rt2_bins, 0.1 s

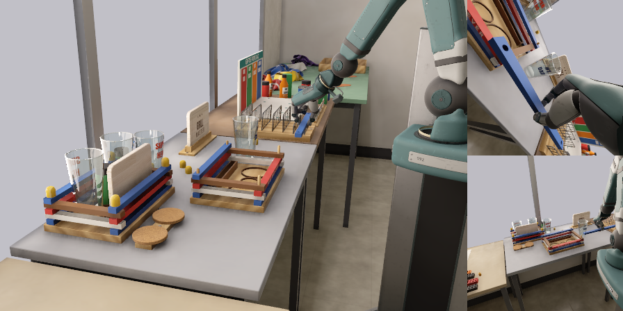R -11 -428 945, -38 -14 -91, 34 -94 0, 8, tips 16 29 124, 16 61 126, 7 44 68. Base. Camera 1299 201 1312, -78 -54 -32, -57 82 1

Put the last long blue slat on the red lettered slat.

0 128 128 128 128 128 128 255 128 128 128 128 128 128 128 128 128 135 128 139
